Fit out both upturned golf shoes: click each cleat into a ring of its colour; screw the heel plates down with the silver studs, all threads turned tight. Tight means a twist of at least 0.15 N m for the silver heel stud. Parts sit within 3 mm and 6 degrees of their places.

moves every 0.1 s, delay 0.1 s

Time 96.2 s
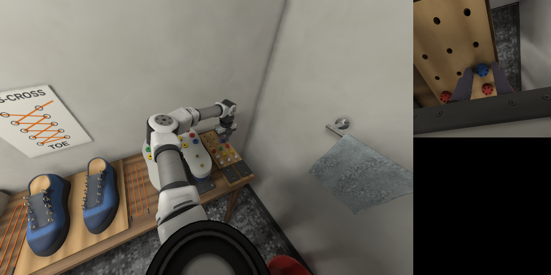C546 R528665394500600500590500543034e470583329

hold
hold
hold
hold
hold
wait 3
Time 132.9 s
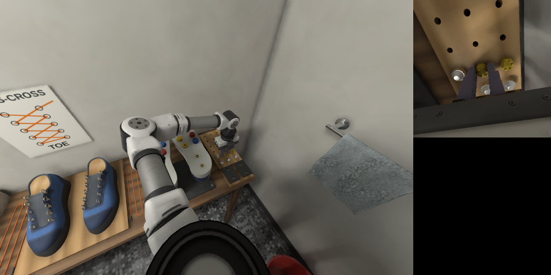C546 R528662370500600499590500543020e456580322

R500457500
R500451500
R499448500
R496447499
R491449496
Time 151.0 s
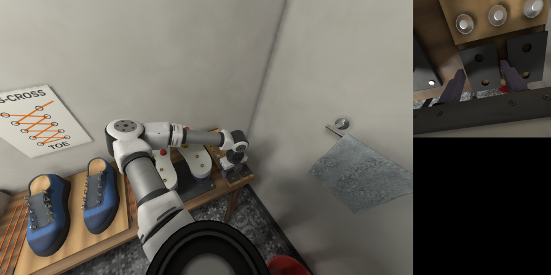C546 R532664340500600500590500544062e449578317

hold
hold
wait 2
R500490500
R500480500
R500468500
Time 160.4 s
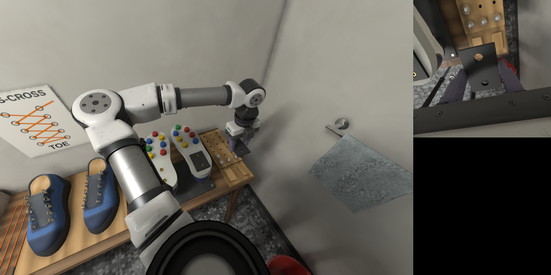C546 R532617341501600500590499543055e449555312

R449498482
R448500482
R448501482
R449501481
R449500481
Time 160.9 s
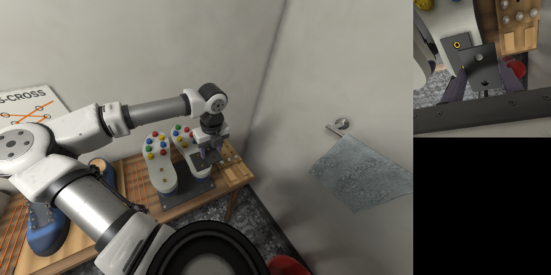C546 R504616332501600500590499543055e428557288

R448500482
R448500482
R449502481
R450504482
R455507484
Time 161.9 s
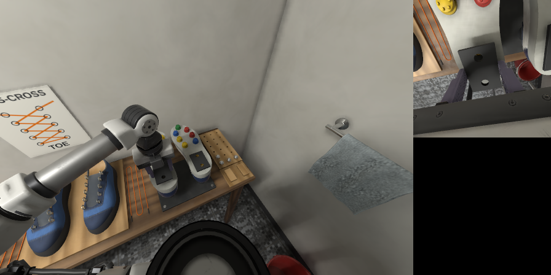C546 R464622317501600500590500543055e414571242

hold
hold
R500504501
R500508501
R500509501
R500508500
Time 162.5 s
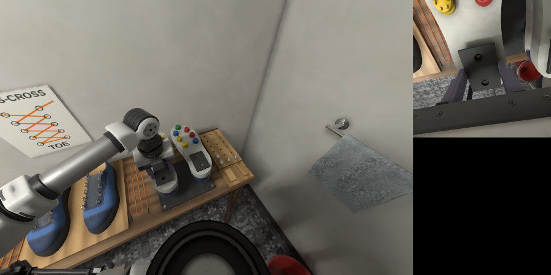C546 R464625317501600500590500543055e414572242

R500508500
R500506500
R500503500
R500502500
hold
R500502500500500500500
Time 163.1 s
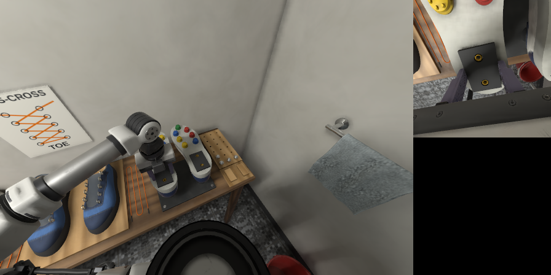C546 R463627317500600499590500543055e414573243

R500502500500500500510
R500502500500500500509
hold
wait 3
R501500500
R502491502
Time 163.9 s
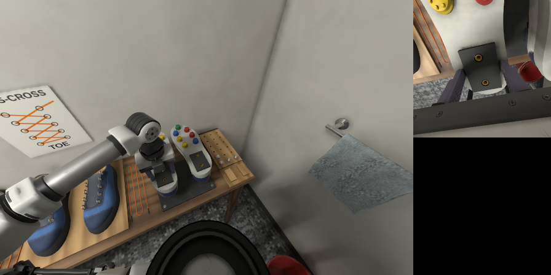C546 R463627317500600500590500543064e414574242

R505481505500498500500
R515476514500490500500
R527477524500480500469
R536483532500475500500
R541490536500473500500e515474556
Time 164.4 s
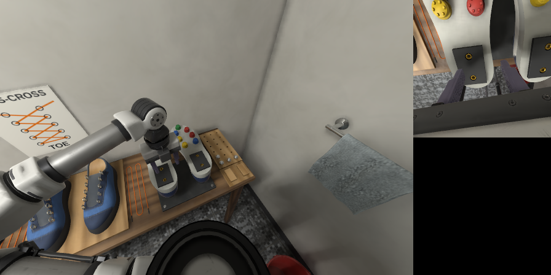C546 R468620321500600500585500552064e415567252

R543496538500472500500e519477557
R543499538500472500500e522482555
R543500538501473499500e527484553
R543501538501473499500
R543503538501472500500e529501551
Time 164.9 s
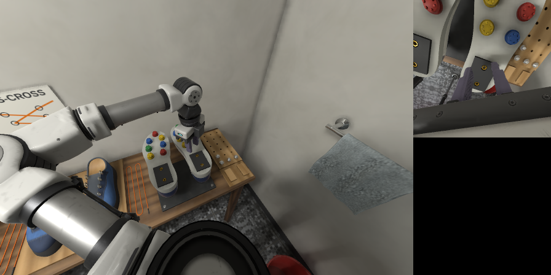C546 R492616342500600499546501589033e426555282

R542507537501472500500e530513551
R539517535500472500500
R534529531500472500500
R526541523501472500500
R517550515501473500500
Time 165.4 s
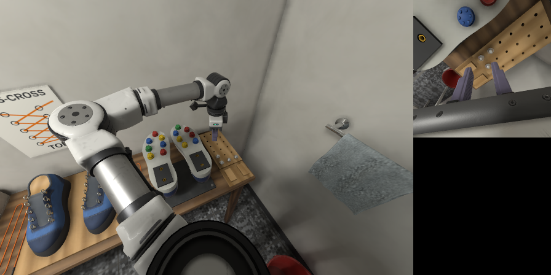C546 R513622361500600498496502600033e443558307

R507556508501475499500
R502556503501478499500
R500551500501487500500
R499544499
R499532499
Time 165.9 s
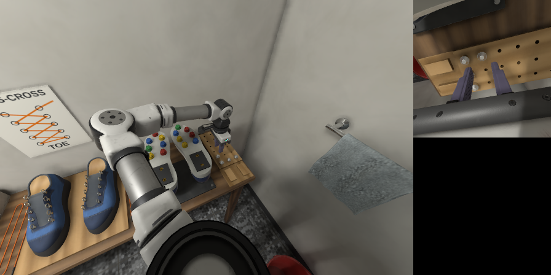C546 R518650365500600499457501590033e447569315

R500520500500500500500
R500509500
hold
hold
R499507500
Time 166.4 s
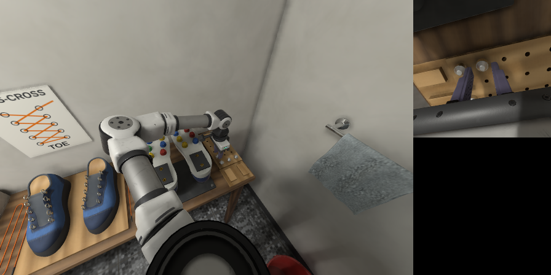C546 R518660365500600499457501590033e448574316

R499514500
R500514500
R500509500
R500504500
hold
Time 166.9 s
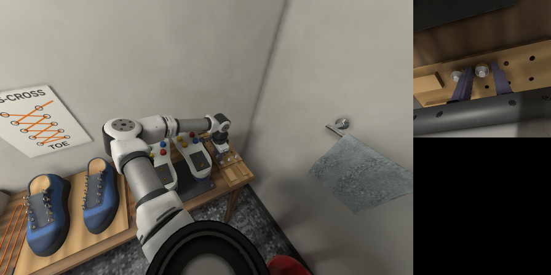C546 R518665365500600499457501590033e448577316

hold
R500500500500500500467
hold
hold
hold
hold
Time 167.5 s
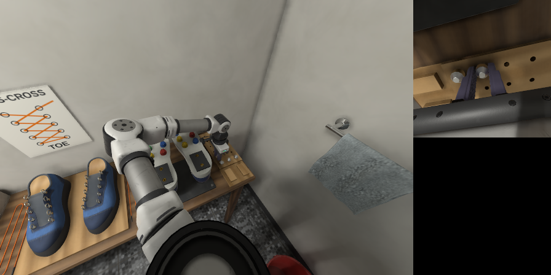C546 R518665365500600499457501590022e448577317

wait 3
R500492500
R500484500
R500474500
R500468500
R500463500
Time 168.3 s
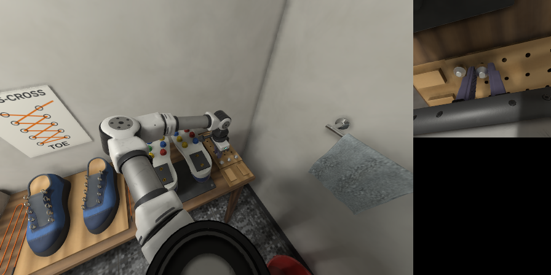C546 R518659365500600499457500590021e448573316

R500461500
R500460500500497500500
R500460499500490500500
R498460498500473499500
R496461496500456499500
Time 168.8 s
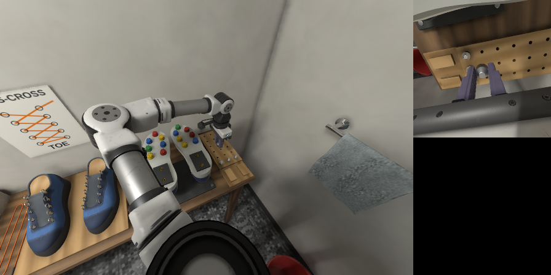C546 R518640365500600500454500589021e447562312

R493463492499448500500e494481487
R489466487499447500500e488491485
R484472481499446500500e480499480
R479479476500446500500e477502476
R476487473500446500500e476503473
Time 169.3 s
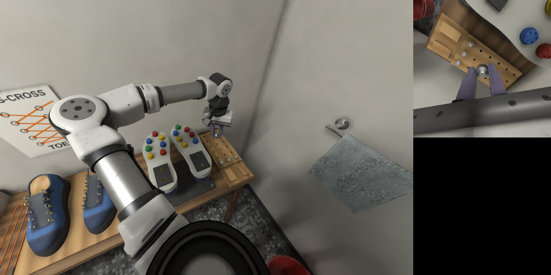C546 R513620359501600499401501516021e442554304

R474494472499446500500e477498469
R473500471499446500500e477501468
R474503471499446500500e479499466
R477505474499446500500e483497469
R481508479499446500500e486504476
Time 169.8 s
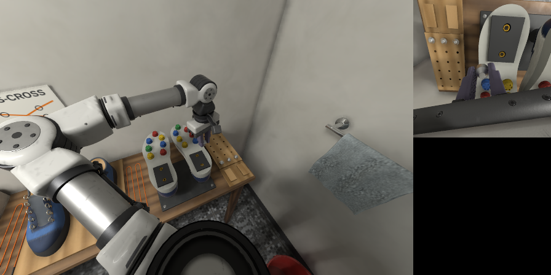C546 R499616344501600500433501426021e429554288

R489509487499446500500e491502484
R495509493499449500500e499493491
R498506498500468501500e502491497
R499502499500488501500
R500500500500498500500
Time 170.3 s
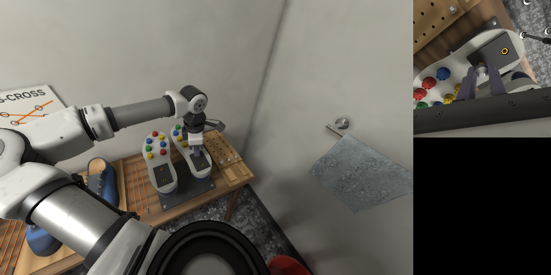C546 R494620338500600500513499401021e426553280

hold
R500501501
R500504501
R500508500
R500509500
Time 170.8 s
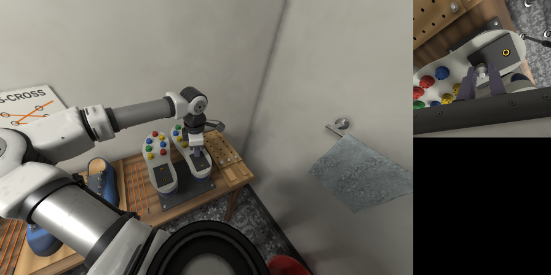C546 R494622338500600499515499401021e426553280

R500507500
R500504500
R500503500
R500502500
hold
hold
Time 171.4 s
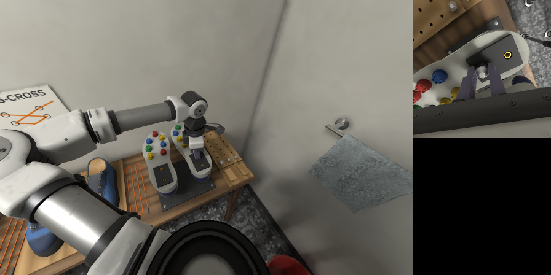C546 R494624338500600500514500401021e426554281

R500502500500521500500
R500502500500543500500
R500502500500553500500
R500502500500554500500e495520503
R500502500500554500500
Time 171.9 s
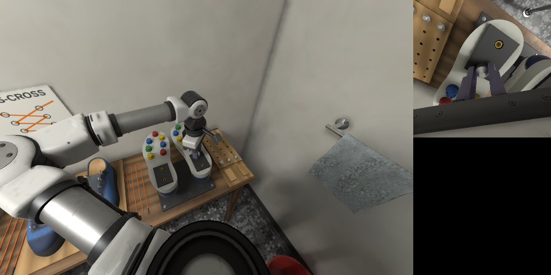C546 R494624338500600499457500410021e425558281

R500502500500554500500
R500502500500554500500
R500502500500554500500
R500502500500554500500
R500502500500554500500
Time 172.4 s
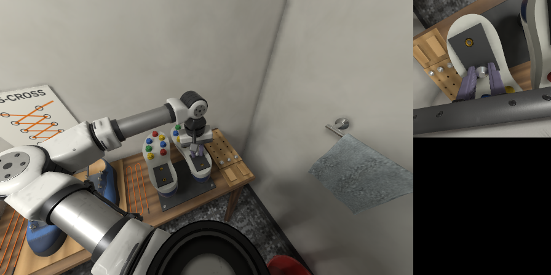C546 R494624338500600499401500485021e423566283

R500502500500554500500e498516502
R500502500500554500500
R500502500500554500500
R500502500500554500500
R500502500500554500500
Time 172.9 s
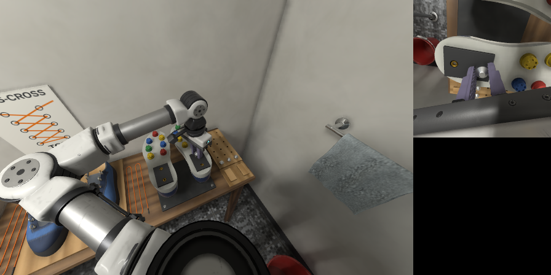C546 R494624338500600500432500573021e422573284

R500502500500554499500
R500502500500554500500e499516502
R500502500500554500500
R500502500500554500500
R500502500500554500500e499495498
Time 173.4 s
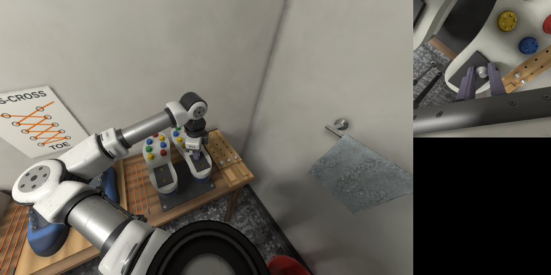C546 R494625338500600500513500599021e422580285

R500502500500554500500e500490498
R500502500500554500500
R500502500500554500500
R500502500500554500500
R500502500500554500500e500501500
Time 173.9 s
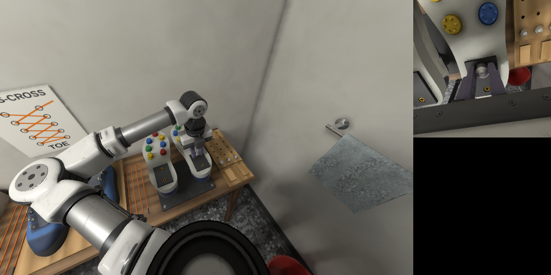C546 R494624338500600500593500536021e422578285

R500502500500554500500e499493498
R500502500500554500500
R500502500500551500510
R500502500500532500509
R500502500500512500500
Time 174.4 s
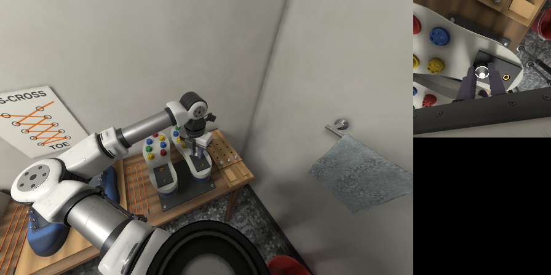C546 R494625338500600500585500447021e422579285

hold
R500501500
hold
R500499500500497500500
R500500500500479500500
